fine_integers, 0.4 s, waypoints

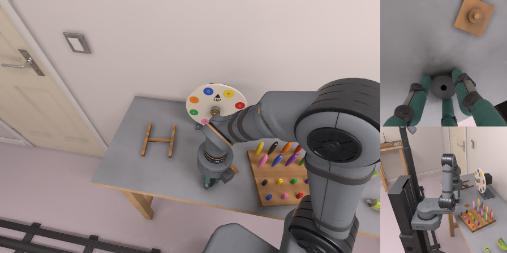R 252 289 19, 0 0 -100, 59 -81 0, 37. Base. Camera 2 210 669, 51 33 -79, 55 -84 0
25211,28910,1877,29856,9736,-84,3651,0,0,0

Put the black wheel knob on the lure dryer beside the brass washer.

25211,28910,1776,29877,9713,-89,0,6,-7,0
